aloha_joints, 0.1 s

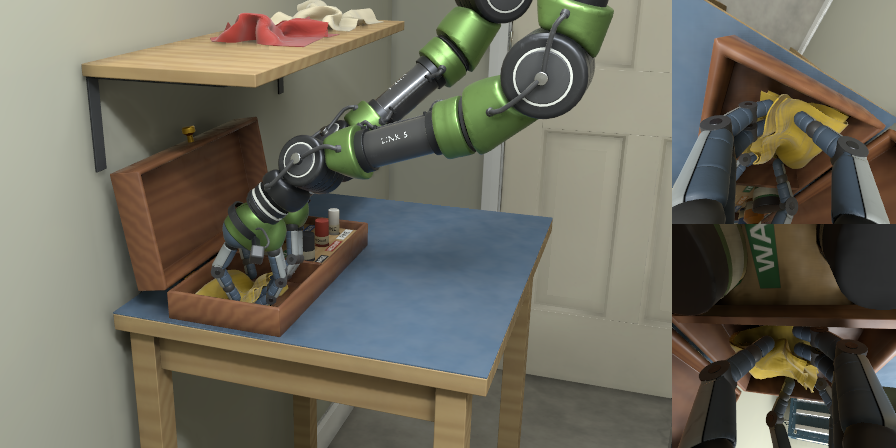R joints -33 34 18 -91 -14 -55, 599 110 31, 18 31 -93, -98 4 -18, 20, tips 0 -20 145, 12 18 147, -12 18 146. L joints -3 7 64 -26 -26 -134, 583 204 36, 17 -9 -98, 93 36 13, 21, tips 0 20 146, 12 -18 147, -12 -18 147. Torso joints 839. Base. Camera 92 1270 559, 30 -90 -33, -95 -31 0
[-0.055, 0.130, 1.111, -0.457, -0.461, -2.345, 0.17, 0.000, 0.020, 0.146, 0.012, -0.018, 0.147, -0.012, -0.018, 0.147, -0.574, 0.589, 0.311, -1.596, -0.243, -0.952, 0.16, 0.000, -0.020, 0.145, 0.012, 0.018, 0.147, -0.012, 0.018, 0.146, 0.839, 0.000, 0.000, 0.000]

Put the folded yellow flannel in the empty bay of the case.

[-0.055, 0.126, 1.121, -0.446, -0.471, -2.356, 0.16, 0.000, 0.020, 0.146, 0.012, -0.019, 0.147, -0.012, -0.019, 0.147, -0.574, 0.560, 0.372, -1.472, -0.245, -1.080, 0.16, 0.000, -0.020, 0.146, 0.012, 0.018, 0.147, -0.012, 0.018, 0.146, 0.839, 0.000, 0.000, 0.000]
